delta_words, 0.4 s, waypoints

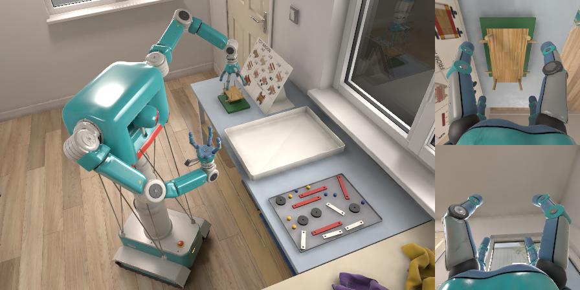R -112 899 1016, 0 -100 0, 94 0 -35, 104, tips 0 -59 123, 59 0 123, 0 59 123, -59 0 123. L 19 1056 1660, 0 100 1, -42 1 -91, 126, tips 0 73 123, 73 0 123, 0 -73 123, -73 0 123. Base. Camera 1203, -4 68 73, 100 6 0

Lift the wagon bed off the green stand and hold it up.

R right 0 open 1t500500500i500500500m500500500r500500500 L right 2 down 10 near 5 tipaway 0 B500500500
